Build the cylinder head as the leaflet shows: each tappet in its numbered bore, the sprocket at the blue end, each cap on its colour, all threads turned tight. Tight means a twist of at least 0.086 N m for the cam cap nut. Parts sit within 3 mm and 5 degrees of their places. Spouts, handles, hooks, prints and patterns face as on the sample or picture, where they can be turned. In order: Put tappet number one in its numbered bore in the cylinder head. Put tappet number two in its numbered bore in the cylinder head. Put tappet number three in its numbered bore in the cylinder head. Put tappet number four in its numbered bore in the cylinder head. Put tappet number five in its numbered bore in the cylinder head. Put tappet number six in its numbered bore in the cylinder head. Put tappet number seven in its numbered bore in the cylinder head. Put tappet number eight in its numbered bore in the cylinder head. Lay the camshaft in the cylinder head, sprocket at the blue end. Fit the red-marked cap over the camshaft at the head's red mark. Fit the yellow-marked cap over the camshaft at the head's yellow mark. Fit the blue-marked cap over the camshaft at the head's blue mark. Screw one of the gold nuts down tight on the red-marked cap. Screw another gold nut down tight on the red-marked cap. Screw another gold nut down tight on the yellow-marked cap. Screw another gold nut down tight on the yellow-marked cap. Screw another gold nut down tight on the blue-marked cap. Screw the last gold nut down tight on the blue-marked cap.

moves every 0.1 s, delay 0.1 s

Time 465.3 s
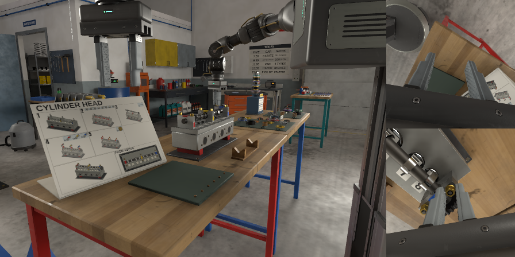C512 R532541596500600500449500586012e576448560 L467505364500600500403500523048e478415308

hold
hold
R500500500500513500500
R500500500500536500500
R500500500500556500500
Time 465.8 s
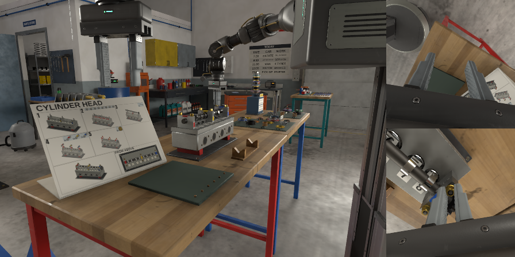C512 R532541596500600500457500590012e576448560 L467505364500600500403500523048e478415308

R500500500500565500500
R500500500500566500500
R500500500500567500500
R500500500500566500500
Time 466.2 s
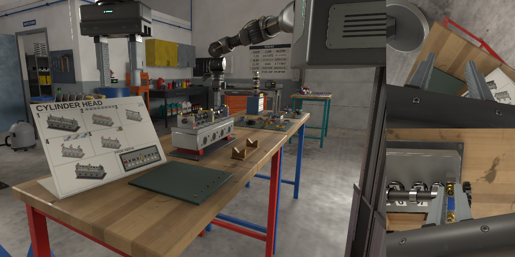C512 R532542596500600500539500592012e577451560 L467505364500600500403500523048e478415308

R500500500500566500500
R500500500500566500500
R500500501500566500500e499504500
R500500501500566500500e499499499
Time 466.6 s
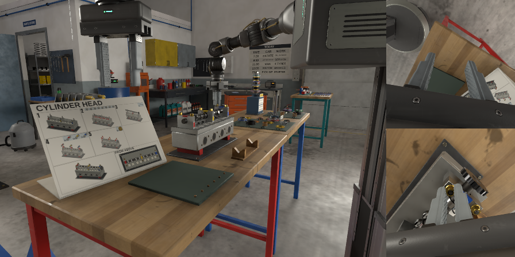C512 R532542596500600500596500529012e577454560 L467505364500600500403500523048e478415308

R500500501500566500500
R500500501500567500500e500498499
R500500501500566500500
R500500501500566500500e500498499
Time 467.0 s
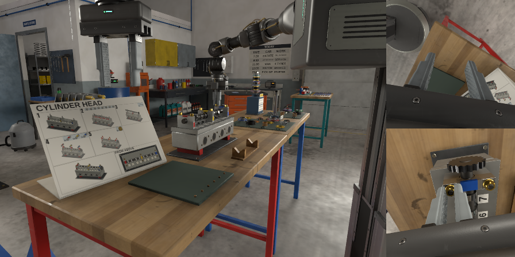C512 R532542596500600500584500446012e577454560 L467505364500600500403500523048e478415308

R501500501500567500500
R501500500500566500500e501499500
R501500500500566500500
R501500500500565500500e500499500
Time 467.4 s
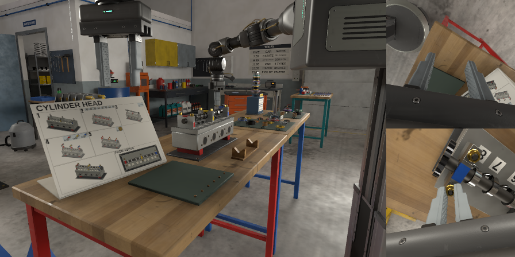C512 R532542596500600500512500401012e577454560 L467505364500600500403500523048e478415308

R501500500500566500500
R501500500500567500500e500498500
R501500500500567500500
R501500500500566500500e499499501
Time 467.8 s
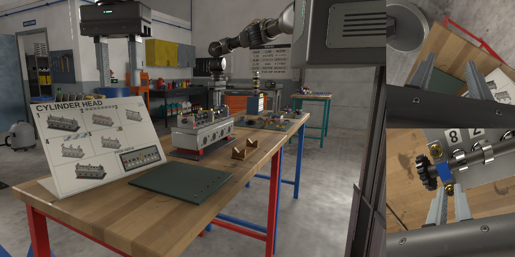C512 R532542596500600500432500427012e577454560 L467505364500600500403500523048e478415308

R500500500500567500500
R500500500500554500500
R500500500500530500500
hold
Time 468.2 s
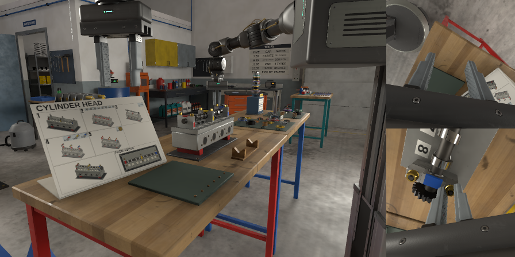C512 R532542596500600500400500496012e577455560 L467505364500600500403500523048e478415308

hold
hold
R501500500500500500510
hold
hold
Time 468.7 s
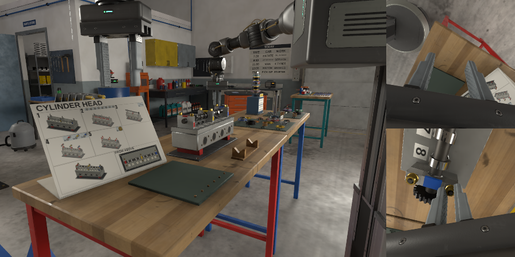C512 R532542596500600500400500500012e577455560 L467505364500600500403500523048e478415308

R500500500
R500500500500486501500
R500500500500463500500
R500500500500444500500
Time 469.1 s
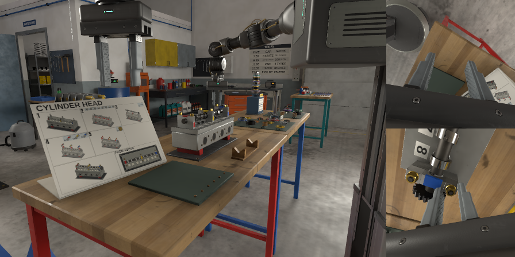C512 R532542596500600500401500489022e577455560 L467505364500600500403500523048e478415308

R499499499500436500500e498493501
R500499499500434500500
R500499499500434500500
R500500500500433500500
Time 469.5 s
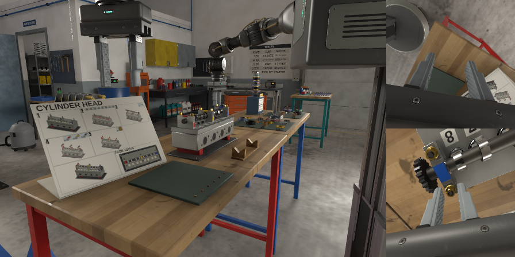C512 R532542596500600500441500419022e577453560 L467505364500600500403500523048e478415308

R500500500500433500500e497492501
R500500500501434500500
R500499500501434500500
R500500500500434500500
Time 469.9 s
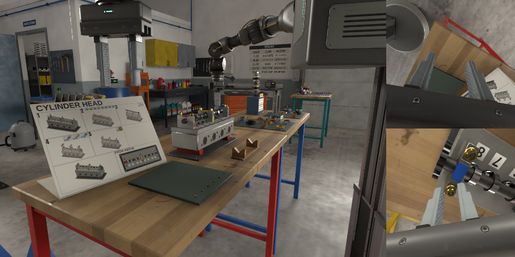C512 R532542596500600500524500403022e576451560 L467505364500600500403500523048e478415308

R500500500500433500500
R500500500500434500500
R500500500500434500500
R500500499500434500500e499498500
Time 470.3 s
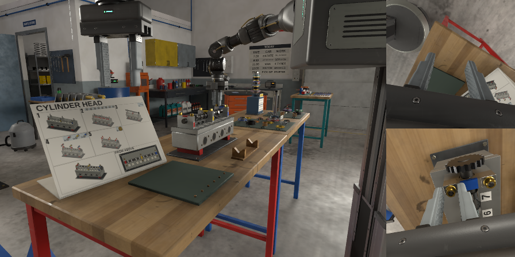C512 R532542596500600500590500456022e576449560 L467505364500600500403500523048e478415308

R500499500501434500500e502501501
R500499500501433500500
R501500500500433500500e501502501
R500500500500433500500
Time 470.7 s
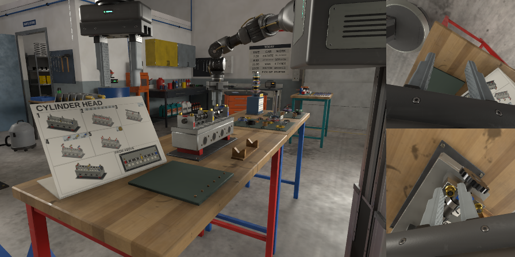C512 R532542596500600500591500541022e576448560 L467505364500600500403500523048e478415308

R501500500500435500500e501503500
R500499500500434500500
R500500500500433500500
R500500500500434500500e499499500
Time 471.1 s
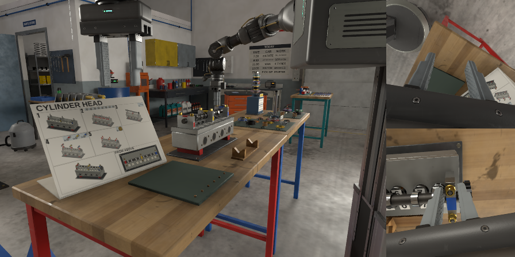C512 R532542596500600500527500596022e576449560 L467505364500600500403500523048e478415308

R500499500500434500500
R500500500500447500500
R500500500500470500500
hold
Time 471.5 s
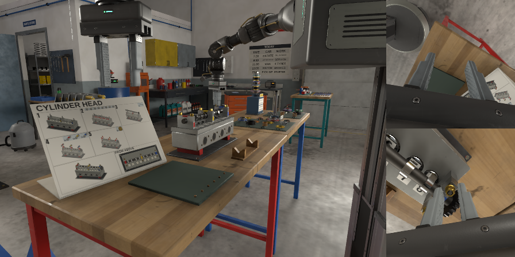C512 R532542596500600500452500588022e575448560 L467505364500600500403500523048e478415308

hold
hold
R500500499500501501478
hold
R500499500500500500500
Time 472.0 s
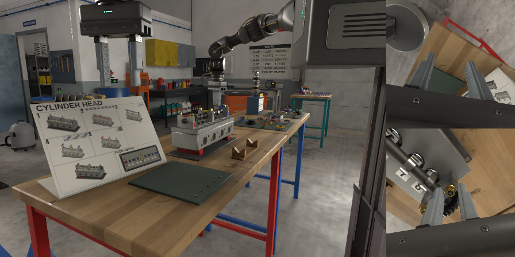C512 R532542596500600500449500586022e576448560 L467505364500600500403500523048e478415308

R500499500
hold
hold
R500499500500512500500
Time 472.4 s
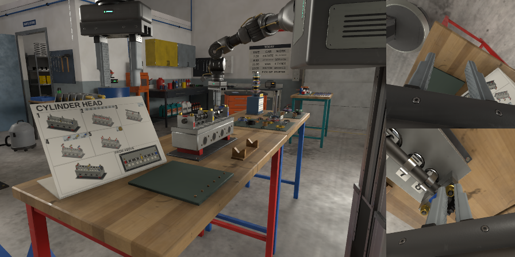C512 R532542596500600500449500586012e576448560 L467505364500600500403500523048e478415308

R500499500500534500500
R500499500500553500500
R500499500500561500500
R500499500500562500500
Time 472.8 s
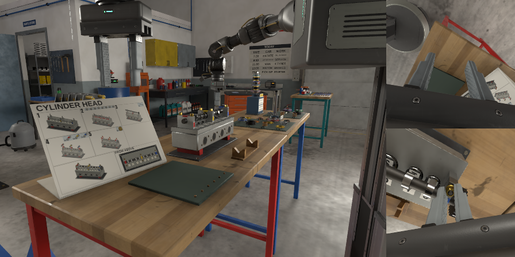C512 R532542596500600500494500600012e576449560 L467505364500600500403500523048e478415308

R500499500500562500500
R500499500500562500500
R500499500500562500500
R500499500500562500500
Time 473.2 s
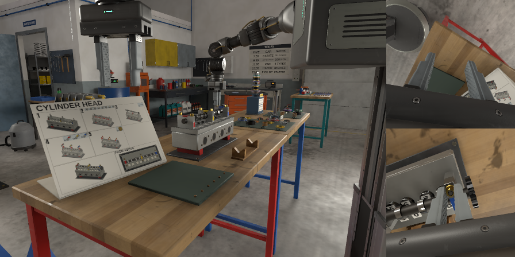C512 R532542596500600500568500573012e577452560 L467505364500600500403500523048e478415308

R500499501500562500500
R500499501500562500500
R500499501500563500500e500499499
R500499501500562500500
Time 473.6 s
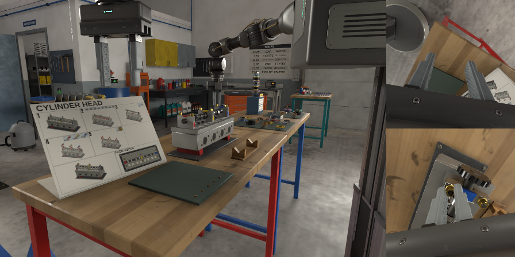C512 R532542596500600500600500500012e577455560 L467505364500600500403500523048e478415308

R500499501500562500500e500498500
R500499501500562500500
R500499501500562500500e501498499
R501500501500562500500
